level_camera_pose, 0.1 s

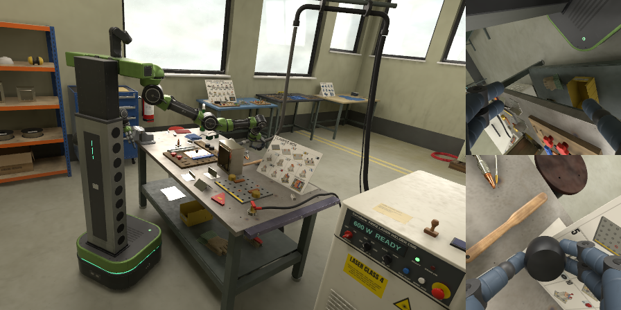R 255 675 1945, 40 80 45, 89 -45 2, 35, tips 0 -26 144, 12 26 146, -12 27 146. L -660 754 1971, 47 69 -55, -4 64 76, 89, tips 0 54 145, 12 -53 147, -12 -53 147. Base. Camera 1617, 4 36 93, 100 -10 0
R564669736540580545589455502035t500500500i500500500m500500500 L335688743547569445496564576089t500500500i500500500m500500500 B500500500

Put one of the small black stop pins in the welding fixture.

R567673725542584534589469466020t500531486i500474491m500473490
